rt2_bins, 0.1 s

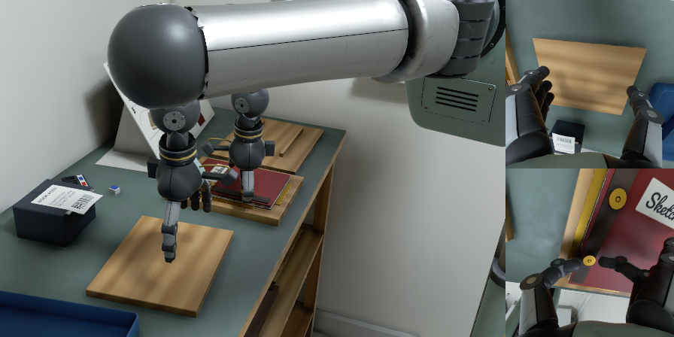R 464 10 38, 6 -9 -99, 60 -79 11, 24, tips 0 -22 129, 23 102 129, 0 20 131, -23 100 132. L 428 280 110, 4 -13 -99, -31 94 -13, 118, tips 0 69 145, 23 -67 147, 0 -67 147, -23 -67 147. Base. Camera -74 935 654, 44 -77 -46, -86 -51 5

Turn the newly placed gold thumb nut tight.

0 128 128 128 128 128 128 207 128 128 128 128 128 128 128 128 128 128 129 127 128 128 128 128 128 128 16 128 128 128 128 128 128 128 128 128 128 128 128 128 128 128
